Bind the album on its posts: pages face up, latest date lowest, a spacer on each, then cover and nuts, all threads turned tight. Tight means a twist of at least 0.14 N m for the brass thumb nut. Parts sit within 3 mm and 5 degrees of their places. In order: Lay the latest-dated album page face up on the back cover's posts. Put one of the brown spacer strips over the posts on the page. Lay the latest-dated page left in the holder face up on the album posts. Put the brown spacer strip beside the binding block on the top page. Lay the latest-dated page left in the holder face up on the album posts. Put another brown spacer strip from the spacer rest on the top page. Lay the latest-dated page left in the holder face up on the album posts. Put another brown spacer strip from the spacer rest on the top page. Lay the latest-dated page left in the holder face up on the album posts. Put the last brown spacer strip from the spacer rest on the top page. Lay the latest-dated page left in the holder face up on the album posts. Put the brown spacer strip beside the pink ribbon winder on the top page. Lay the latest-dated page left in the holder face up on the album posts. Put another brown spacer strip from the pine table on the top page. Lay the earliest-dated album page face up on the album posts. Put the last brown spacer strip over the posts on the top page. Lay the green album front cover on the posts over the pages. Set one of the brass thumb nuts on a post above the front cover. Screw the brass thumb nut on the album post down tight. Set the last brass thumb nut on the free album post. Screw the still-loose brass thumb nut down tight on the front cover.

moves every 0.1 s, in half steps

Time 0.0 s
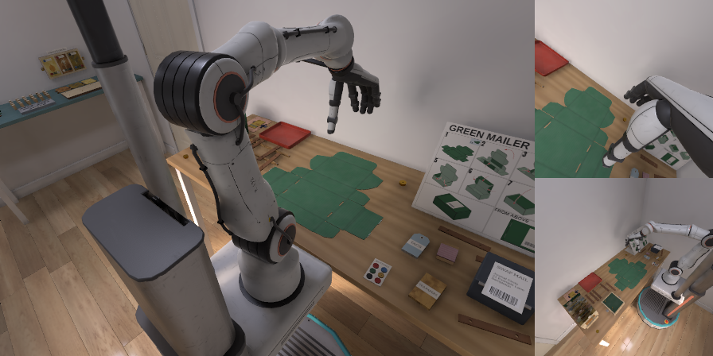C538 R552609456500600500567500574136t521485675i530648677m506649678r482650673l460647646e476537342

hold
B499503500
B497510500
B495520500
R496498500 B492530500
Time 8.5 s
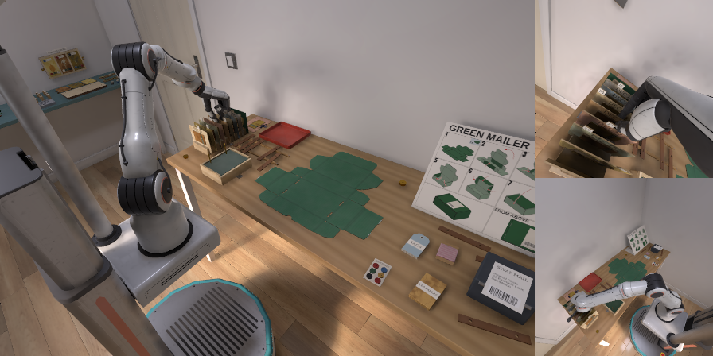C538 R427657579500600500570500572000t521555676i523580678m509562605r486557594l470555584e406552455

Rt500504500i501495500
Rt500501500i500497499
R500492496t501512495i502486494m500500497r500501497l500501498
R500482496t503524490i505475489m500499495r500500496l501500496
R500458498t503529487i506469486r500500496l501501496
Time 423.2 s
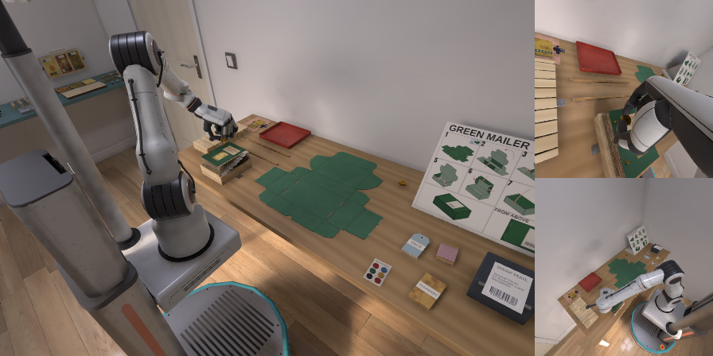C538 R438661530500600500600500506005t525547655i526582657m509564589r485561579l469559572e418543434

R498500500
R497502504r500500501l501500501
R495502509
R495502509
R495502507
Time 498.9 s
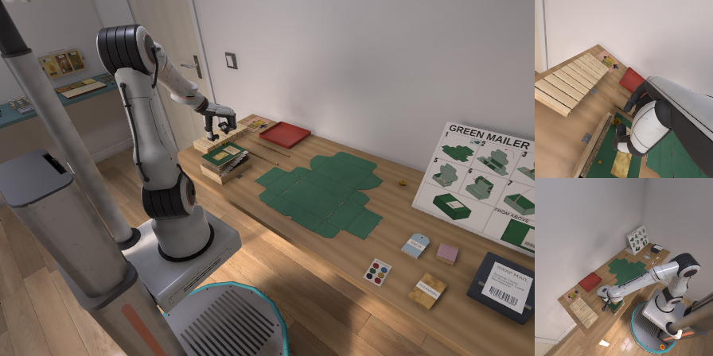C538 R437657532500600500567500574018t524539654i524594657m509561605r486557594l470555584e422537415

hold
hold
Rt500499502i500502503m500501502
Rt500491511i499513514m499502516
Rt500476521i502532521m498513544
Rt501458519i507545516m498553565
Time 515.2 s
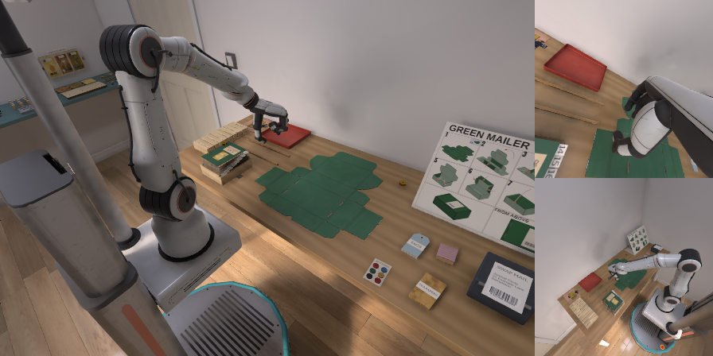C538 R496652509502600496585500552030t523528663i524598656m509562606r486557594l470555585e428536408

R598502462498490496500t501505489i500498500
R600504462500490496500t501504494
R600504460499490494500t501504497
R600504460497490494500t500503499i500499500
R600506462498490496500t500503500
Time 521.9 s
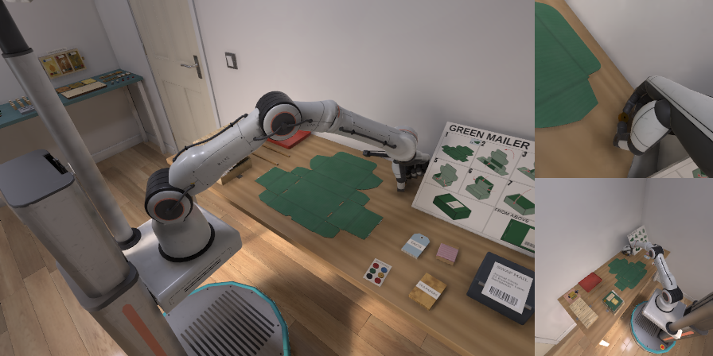C538 R614691463515599491553500585009t524544655i525587657m509561606r486557594l470555584e499583415

Rt500500499i500499499m500500499
Rt501503498i500497498m500500497r499500497l500501498
Rt501507496i501494496m500499495r500500496l501500496
R498498500t501508497i501493497m500500495r500500496l501501496
R498490500t501509497i501492497m500500495r500500496l501501496
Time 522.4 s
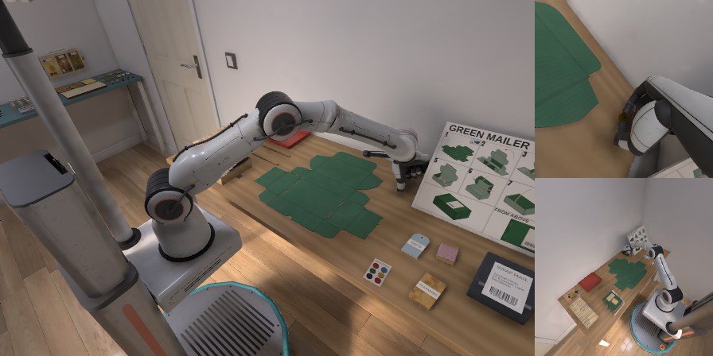C538 R614691463514599491553500585006t524546654i526585655m509561601r486557590l470556581e499583415

R498482500m500500495r500500496l501501496
R494464503t501507498i501493498m500500496r500501496
R491448507t501504499i501496499m500500496r500501496l500501497
R491456507i501495498m500500496r499501496l500501497
R494480503t501503499i501497499m500500496r499501496l500501497
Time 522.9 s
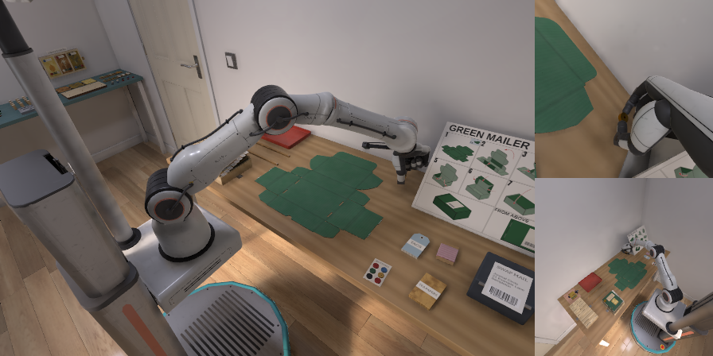C538 R613682464515598491553499585007t524546654i525585656m509561594r486558584l470557576e497578415

Rt500504498i500496498m500501496l500501497
Rt500503499i500497499r500502498
Rm500502498l500501499
Rr500502499
R498498498m500501500
hold
R498498498
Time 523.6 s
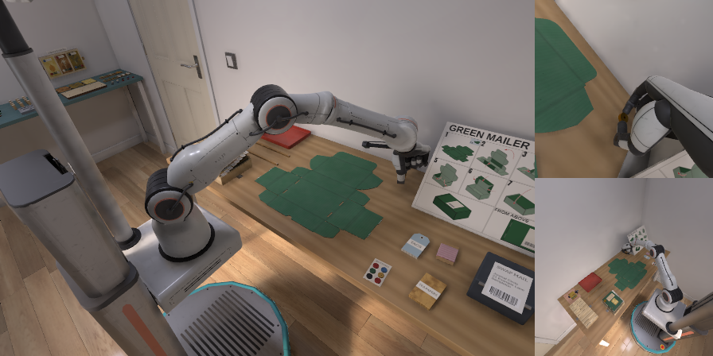C538 R613683464514599491553500585008t524545655i525586657m509564590r486560580l469559573e497578415

hold
hold
R484488502
R469476508
R445460515t501504498i501496498
R424454519t501505498i501495498
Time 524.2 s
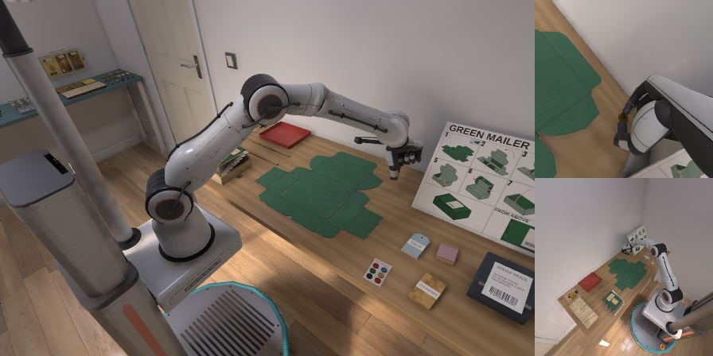C538 R605677466515599491553499585008t524545654i525585656m509564590r486560580l469559573e492571415

R408452523t501506498i501494497r499501499
R400454526t501507498i501493497m500500499
R399462528
R394468527t501508497i501492497
R393472527
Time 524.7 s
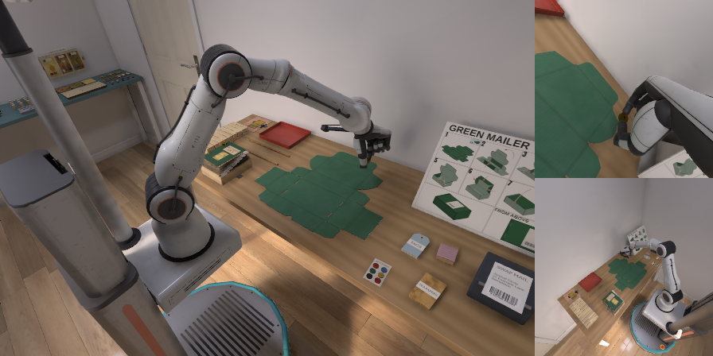C538 R578667473516598491554499584008t524546654i525585656m509564589r485561580l469559573e472552415

R393476527498498502500t501509497i502491497
R393480529i502491496
R393482529498496502500
R393482527
R393486527500494504500
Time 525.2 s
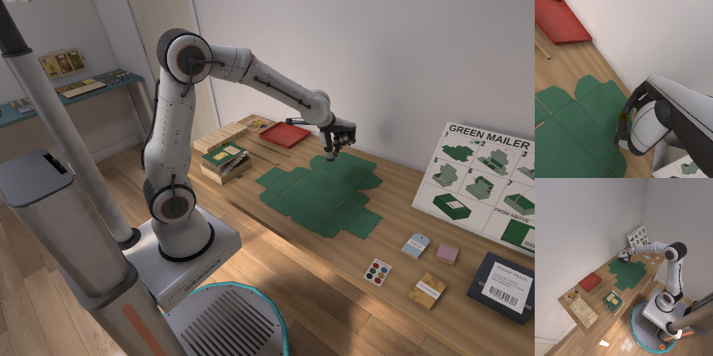C538 R550661481516598491552499586007t524546655i526585656m509564589r485561580l469559573e452542413

R393488527500494504500
R394488527498496502500
R394488527498496502500
R393490529500494502500
R393492529
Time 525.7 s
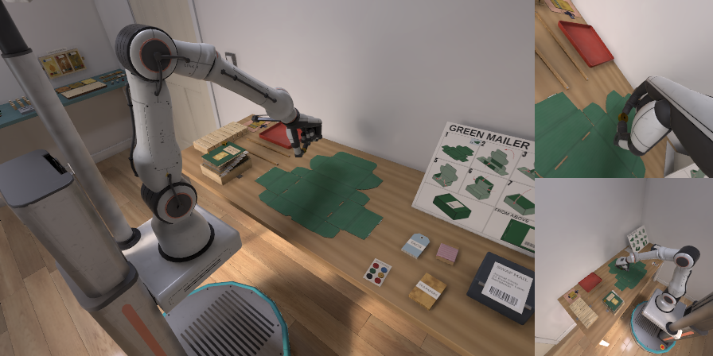C538 R521659489517598492548499588007t524546655i526585656m509564589r485561580l469559573e435536407

R394494527500496502500
R394494527500494504500
R393494529
R393496529498496502500
R391498529498496502500
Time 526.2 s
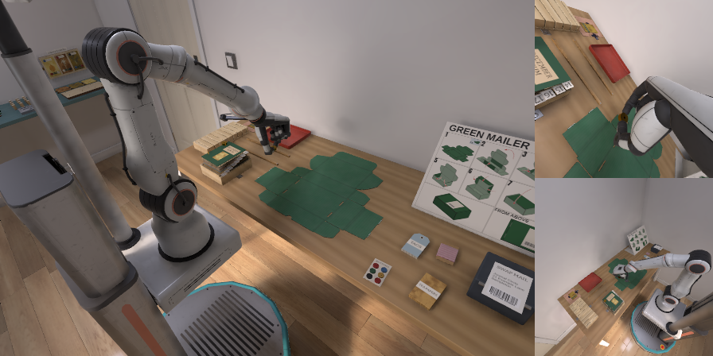C538 R492657496517598492544500590007t524546655i526585656m509564589r485561580l469559573e424535398

R393498529500496502500
R393500531500496502500
R393502531500496502500
R393504529500494504500
R393506529
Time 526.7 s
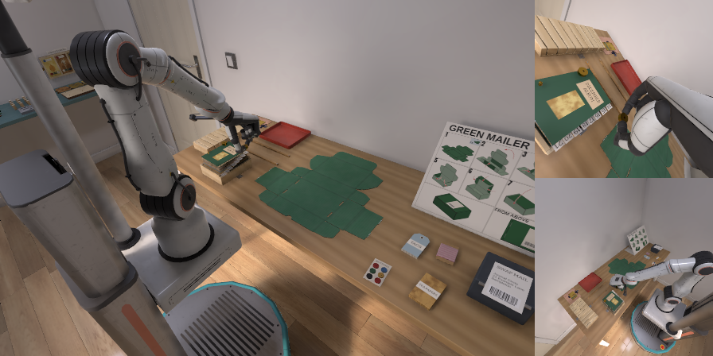C538 R463657504517598493541500591007t524546655i526585656m509564589r485561580l469559573e422535393

R393506529500496502500
R395508529500496502500
R397510529500494504500
R401512528
R408512525498496502500
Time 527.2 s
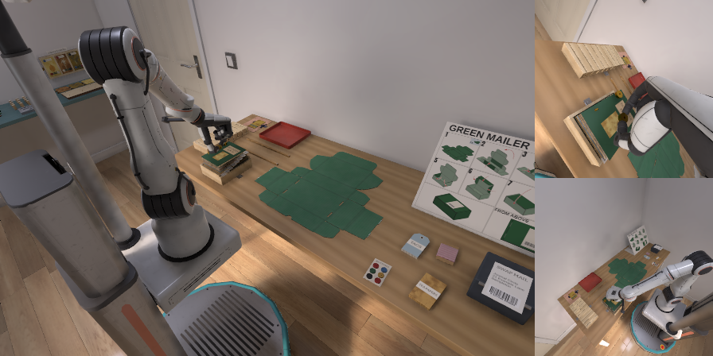C538 R435660512517598493537500593007t524546655i526585656m509564589r485561580l469559573e423535398

R432510518
R455506514500498502500
R479504507
R494500501
Rt502508497i501493496r500501499l500500499
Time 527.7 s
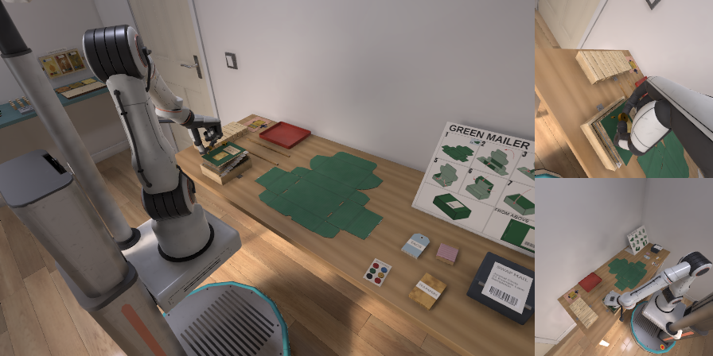C538 R426662514517598493536500593007t524546655i526585656m509564589r485561580l469559573e422535403

Rt502505499i500495498
R502498500500500502500t502504499i500496498
Rt501504499m500500501l501500501
R500500500r500500501
R496504500
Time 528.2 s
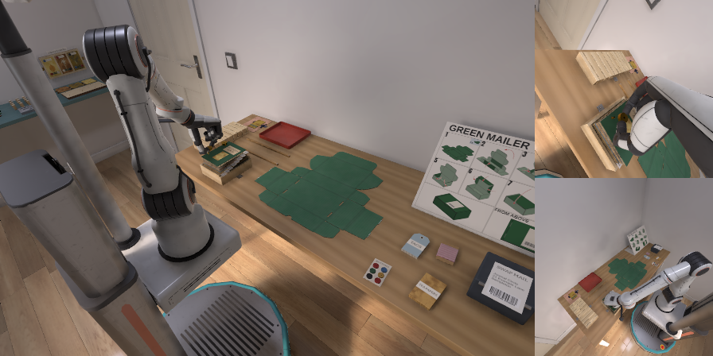C538 R426662515516598493536501593008t525545655i525585656m509564590r486561580l469559573e422535403

R492504501500498502500
R492504501
R492506501
R492506501502500500500
R494506501
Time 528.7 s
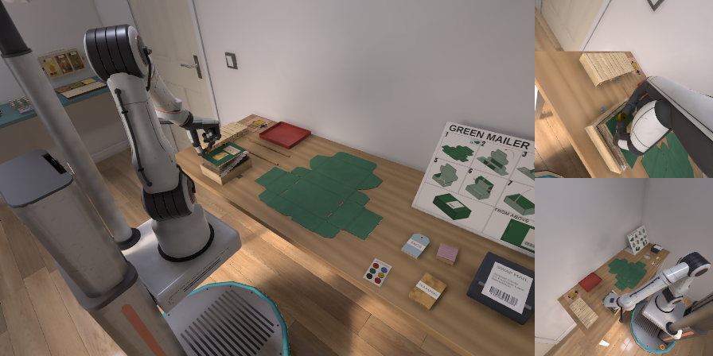C538 R423664515516599494536500593008t525545655i525585656m509564590r486561580l469559573e421535405

R498506498
R502508500
R504506500
R506504501
hold
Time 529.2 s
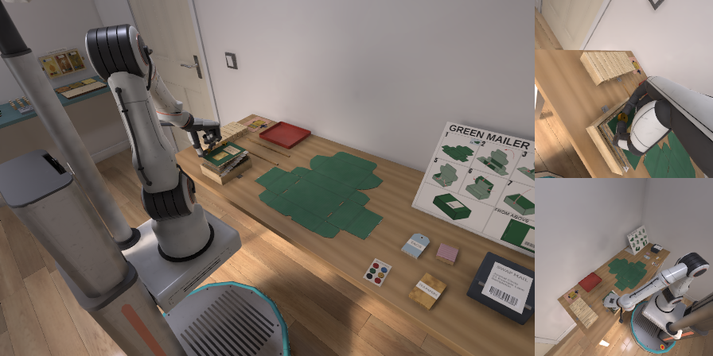C538 R424666516516599494536500593008t525545655i525585656m509564590r486561580l469559573e421536407

R502500498
Rt500506498
R500500498t500507498i501495498r500500499
Rt500505498i501496498
R500500500
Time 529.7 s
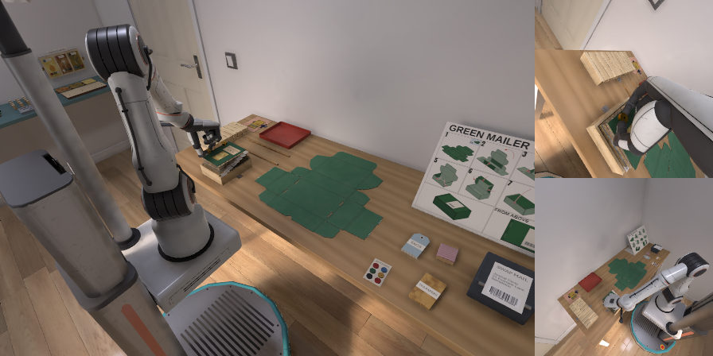C538 R423666516516599494536500593008t525545655i525585656m509564590r486561580l469559573e421536407

R502500500
hold
R504502498t501506498
R502506498t501507497i501495498
R502508500t501508497i501494498m500500499
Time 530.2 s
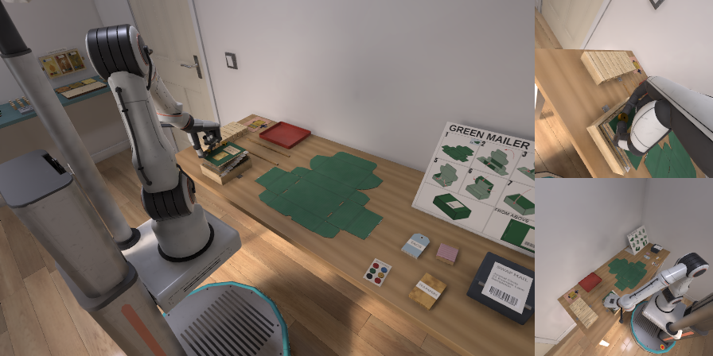C538 R423667516516599494536500593008t525545655i526584656m509564590r486561580l469559573e421536408

R502496500t501510496i501493497
Rt501509497
Rl500500499
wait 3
Rt501510496i501493497
R502498498
hold
R502500498
hold
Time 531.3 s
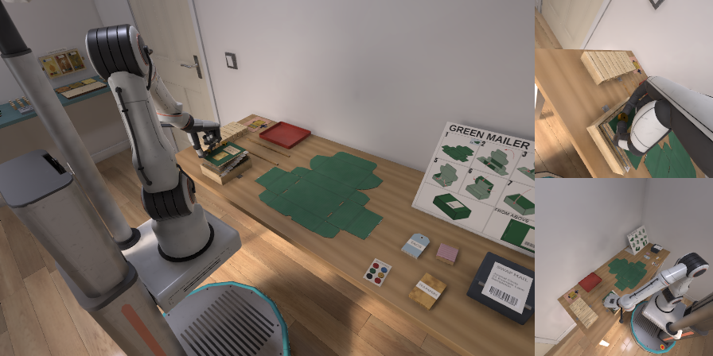C538 R424667515516599494536500593008t525545655i525584656m509564589r486561580l468559572e421536408

R502502498t501509497i501494497
Rt500506498i500496498r500500499
R502502498t500505498i500497499
R502504498t501506498i501496499
R502498498t501508498i501494498
hold
Rt501508497
Ri501493497
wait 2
R502500500t500507498i501494498
Rt500503499i500498499
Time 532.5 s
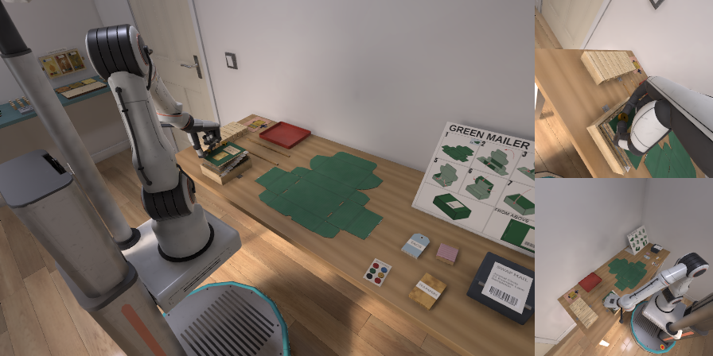C538 R423667516516599494536500593009t525544655i525585656m509564589r486561579l468559572e421536408

Rt500499500i500501500
hold
Rt500498500i500502500
Rt500498500i499502500
Rt500496500i499505500m500500501r500500501l500500501
Rt500496500i499505500m500499507r500499502l500499502
Rt500498500m500497510r500497509l501497507
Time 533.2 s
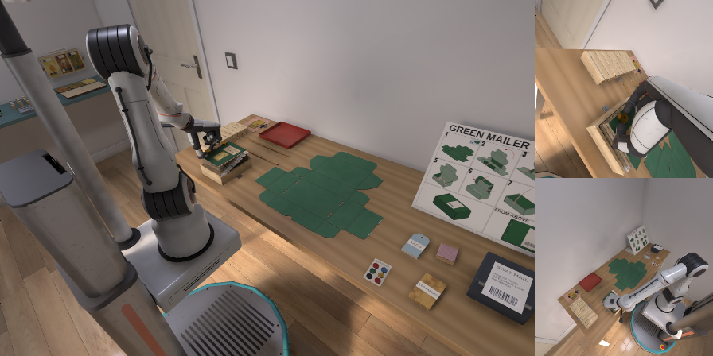C538 R424667516516599494536500593016t525539655i524591656m509563593r486560581l468558573e421536408

Rt500501500i500502500m500498511r500498506l502496507
Rm500500508r500496506l502498508
R502500498500498504500m500501506r500497505l501500505
R502500496503496508500l500501504
R502502496506492513500r500500503l500500503
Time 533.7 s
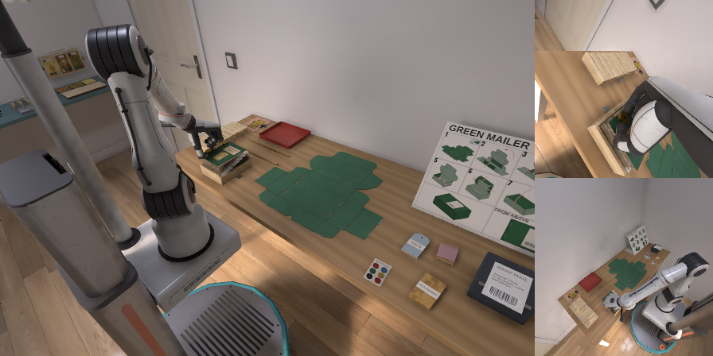C538 R423667515512599495534500594015t525541655i525592656m509562605r486555591l469556583e421536407

R502504496506488519500m500500501r500501502
R502504496506490519500r500501502
R502502496506494515500r500501502
hold
hold
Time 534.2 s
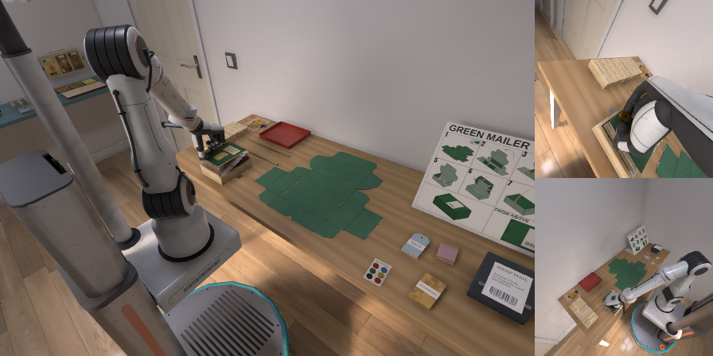C538 R423668515500600500528500596015t525541655i525592656m509562605r486557594l469555585e422535403

hold
Ri499500501
Rt499500500
R504500498
hold
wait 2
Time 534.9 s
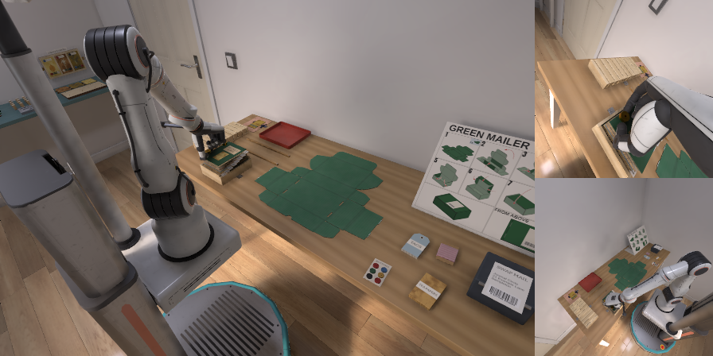C538 R423668515500600500528500596015t524541655i524592657m509562605r486557594l469555585e422535403

R502500500t501501500i500499500
R500498504t500502499i500498499r500500499l501500499
Rt501504498i501496498m500500496r500501497l501501497
Rt501506498i501494498m500499495r500500496l501501496
Rt501506498r500500496l501501496
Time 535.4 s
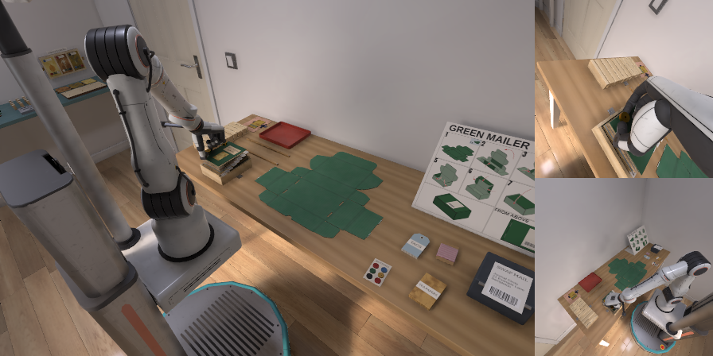C538 R423668516500600500528500596009t525544654i525587655m509561601r486557590l470556581e422535404

Ri500496499m500500495r500500496l501501496
Rt500505498i500497499m500500495r500500496
Rt500506498r500501496l500501497
Ri500496499m500500496r499501496l500500497
Rm500500496r499501496l500501497
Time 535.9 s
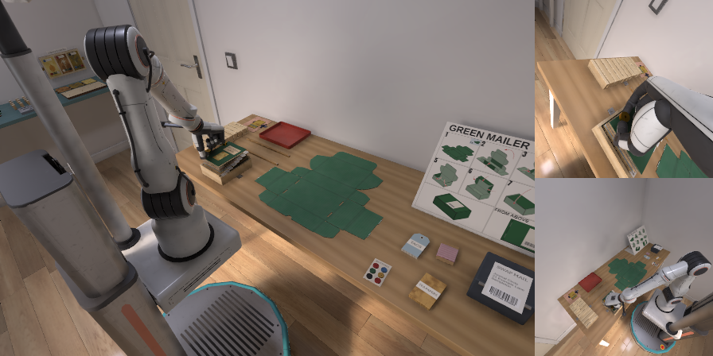C538 R423668516500600500528500596007t524545654i525586655m509561594r486558584l470558576e422535404

Rm500500496r499501496l500501497
Rt501506498m500501497l500501497
R502498500500504502500r500502498l500501498
R502500500500522502500m500502498
R502500500500544500500m500502498r500502499
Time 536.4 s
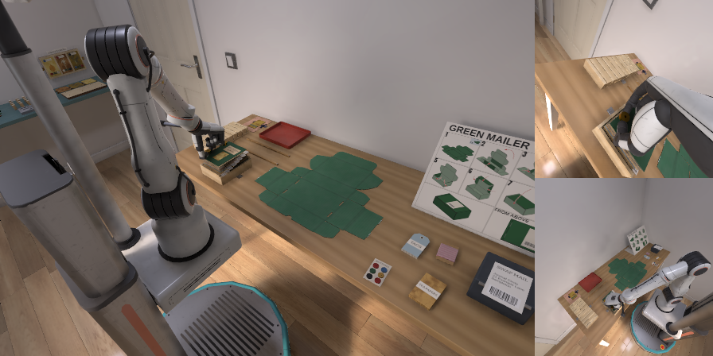C538 R423668516499600500538500592008t524545654i525585655m509563590r486559580l469559573e422535404

R502498498500564498500
R502498498500582500500
R502498500500592500500r499501499
R502498500498600500500
R500498500496604500500
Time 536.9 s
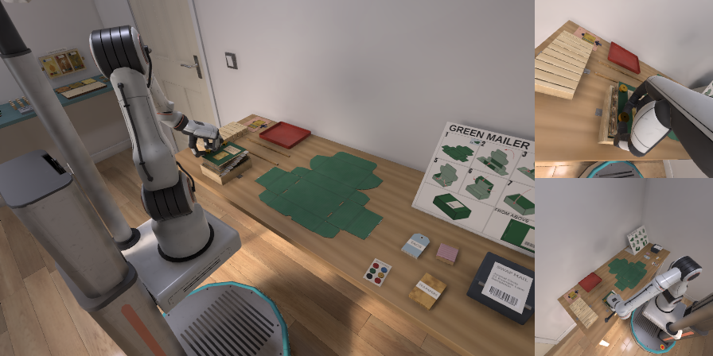C538 R423668515499600501594500535009t524544654i526584655m509564589r485561580l469559573e417537417

R500500500496604500500
R500500498496606500500
R500500500496606500500
R500500500496598500500t502507498
R502500500498580500500
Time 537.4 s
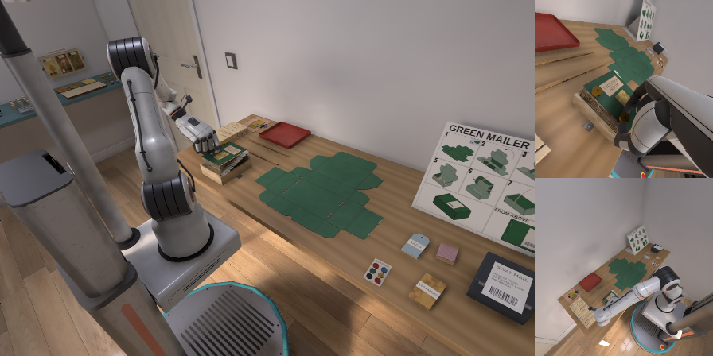C538 R422668514500600501584500445008t523545654i525585655m509564589r485561580l469559573e412547440

R502498500498558500500i500498499
R504498500498528502500
Rt503507498
hold
R504498500
Rt501504499i500498500
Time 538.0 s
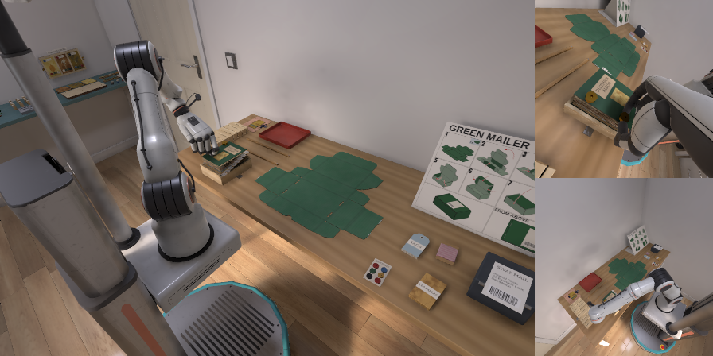C538 R422668514500600500572500431008t523545654i525585655m509564589r485561580l469559573e413550446

R502498500t500500499i500499500
R502498500500494500500t500499500i500501500
R502498500500486500500t500498499i500501499
R502498500500474500500t500498500i500502499
R502498498500456500500t500498500
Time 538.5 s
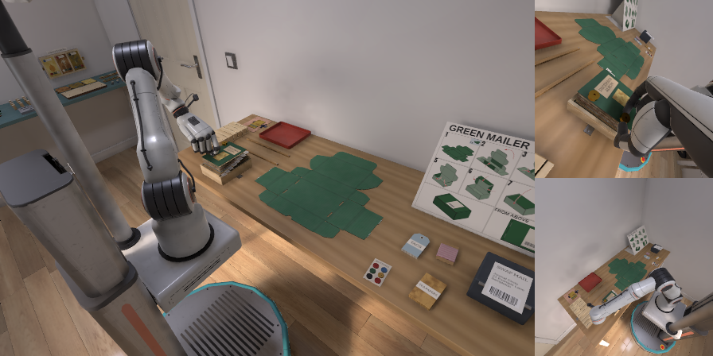C538 R422668515500600499579500439011t523543654i525587655m509564589r485561580l469559573e412549444

R502498498500436500500i500502500
R504498498502416500500t501499500i500502501m500498506r500500504l501498503
R504498498502404500500t501500500m500497510r500498505l500498504
R504498498502400500500i499501501m500498510l500499503
R504498500502400500500m500500506r500499503l500499502
